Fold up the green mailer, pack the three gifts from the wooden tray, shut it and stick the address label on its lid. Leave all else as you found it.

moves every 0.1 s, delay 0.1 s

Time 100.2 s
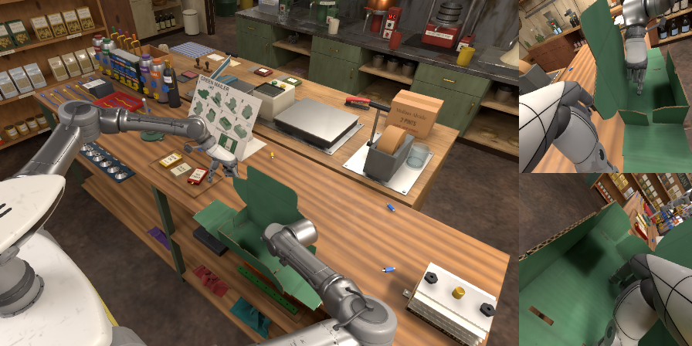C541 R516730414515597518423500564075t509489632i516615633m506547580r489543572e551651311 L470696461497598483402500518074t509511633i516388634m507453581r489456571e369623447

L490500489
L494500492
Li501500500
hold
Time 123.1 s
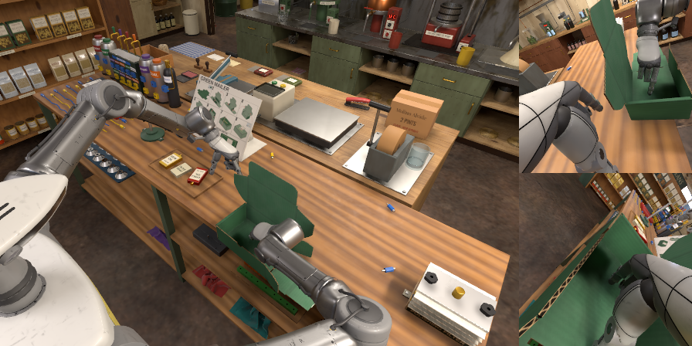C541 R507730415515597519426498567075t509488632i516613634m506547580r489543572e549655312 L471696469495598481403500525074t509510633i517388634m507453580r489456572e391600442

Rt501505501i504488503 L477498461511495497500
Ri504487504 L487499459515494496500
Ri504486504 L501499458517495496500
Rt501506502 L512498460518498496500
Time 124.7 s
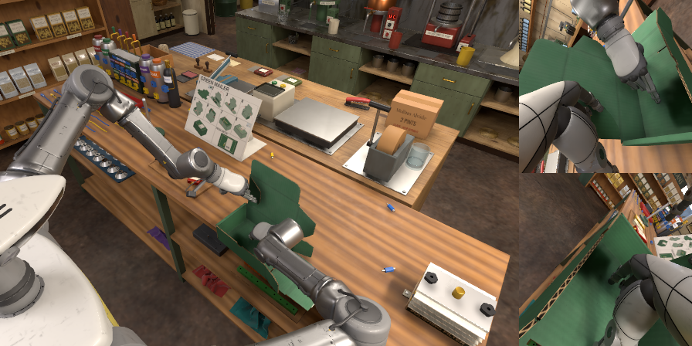C541 R507730415515597519426498567074t509489632i517612634m506547580r489543572e549655312 L483696443511590542403500525073t509510633i518390634m507453580r489456572e388594440

Li499505501
Li499504501
Li499503501
hold
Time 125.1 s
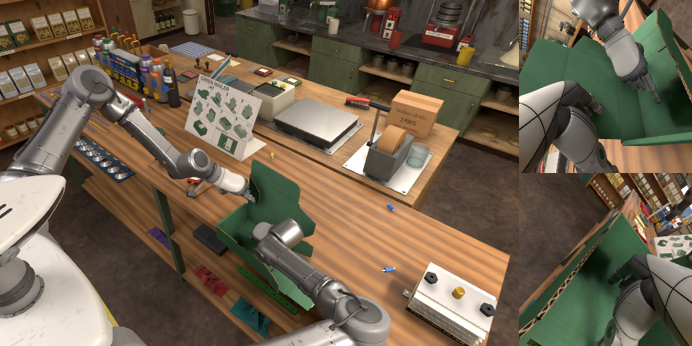C541 R507730415515597519426499567074t509490632i517612634m506547580r489543572e549655312 L483696443511590542403500525070t509510633i517396636m507453580r489456572e388594440

L500501502i499501500
hold
hold
hold
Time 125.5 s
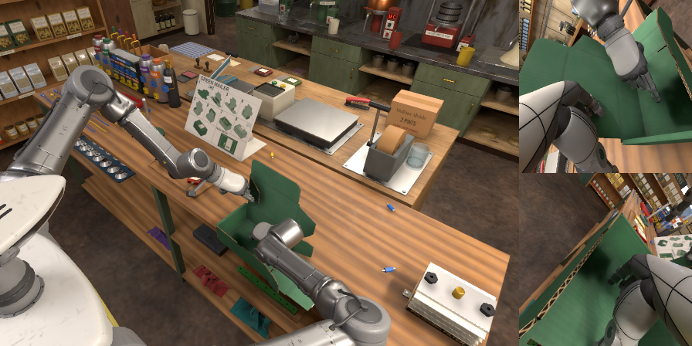C541 R507730415515597519426499567074t509490632i517612634m506547580r489543572e549655312 L483696444511590542403500525068t509510633i516399637m507453580r489456572e387594440

L492500500496499501500
L484499499491498503500i500499500
R500511497 L477499500486497504500
L475499501484496504500i500498500
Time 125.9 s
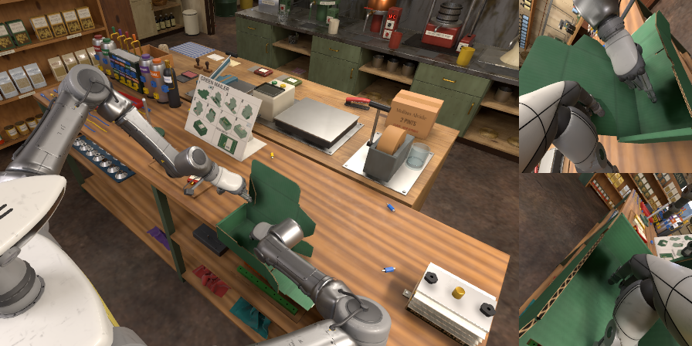C541 R507730415515597519426499567074t509490632i517612634m506547580r489543572e549655313 L480696443509593537403500524068t509510633i516399637m507453580r489456572e384593440

L475499506484495503500
L477499512486495503500i500495499
L480499518488494503500i500492498
R500509497 L481500518490494502500i500492498
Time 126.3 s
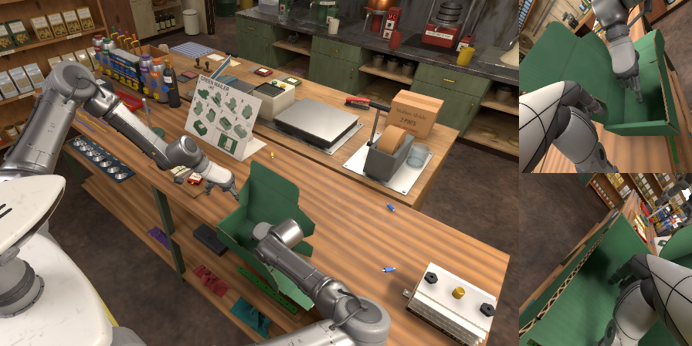C541 R507730415515597519426499567074t509490632i516612634m506547580r489543572e549655312 L469696445503599516402501517070t509510633i516396636m507453580r489456572e376591440

R501499495 L471501509496498501500
R501485493 L462502496504503500500
R501466491498500499500t500501501 L470502480508509498500
R500452487t500497500i499502499 L486502469510514497500
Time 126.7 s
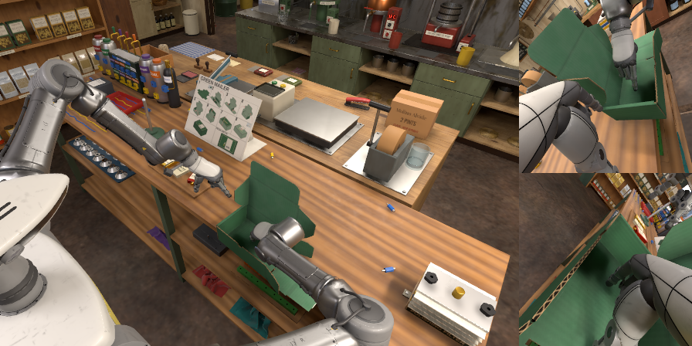C541 R507728414515597517426500567065t509493633i520602637m506547580r489543572e550653311 L457697449502599510401500515074t509510633i516388634m507453580r489456572e365591439

R504455474499503500500i497511497 L504504465509516496500
R508465462499506501500i497512497 L519506465508516496500
R510474454499508501500t500499500i498508498 L533508468507515496500
R509478451499509501500 L542508472506514496500
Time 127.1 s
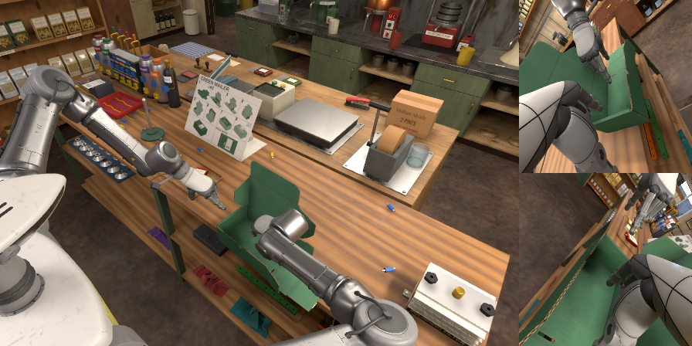C541 R509709402516597516430500572072t509490633i517611635m506547580r489543572e557641297 L460699434512597523408502538074t509510633i516388634m507453580r489456572e365597442

R506485448498508502500i499501500 L545508475506514496500
R504491447498508502500 L545510476506514495500
R502498445498508501500 L543517480505513496500
R500504446497507501500 L538527486504512497500
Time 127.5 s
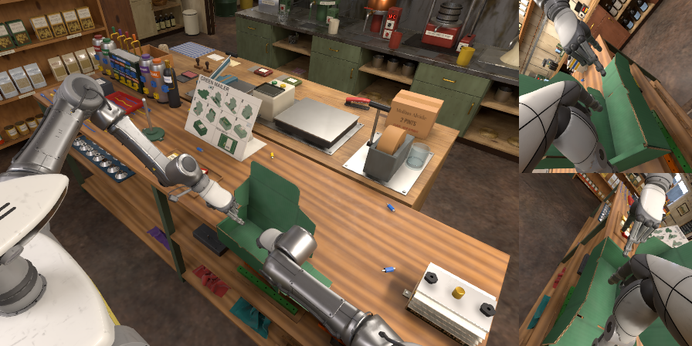C541 R512704383516598513438500579073t509490633i516612634m506547580r489543572e560638281 L477702426521594528416503554074t509510633i516388634m507453580r489456572e378603444

R498516451497507501500 L527538496503509498500
R497527459497507500500 L516545505502506500500
R496529469498506500500 L507545508501504501500
R497526480498504500500 L505538507
